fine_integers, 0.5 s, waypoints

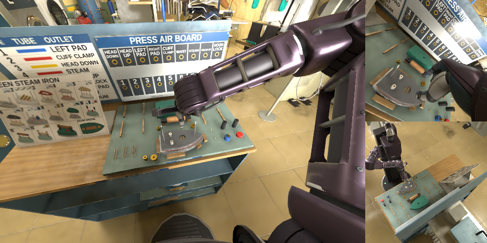R 434 -33 200, 1 -1 -100, 100 5 1, 25, tips 12 13 104, 12 65 106, 5 36 62, -8 33 56, -18 33 50. Base. Head -6 47. Camera 129 -9 520, 68 -7 -73, -10 -99 0
43362,-3320,20035,21633,22640,-4,2509,1239,1320,10422,1243,6537,10555,496,3641,6222,-813,3333,5562,-1794,3291,4989,0,0,0,-1050,8213

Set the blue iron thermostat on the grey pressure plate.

44729,-22775,13705,23295,20130,-1145,2538,1247,1299,10422,1233,6609,10549,491,3642,6233,-813,3333,5566,-1777,3293,4999,16,-23,-1,-1046,8212
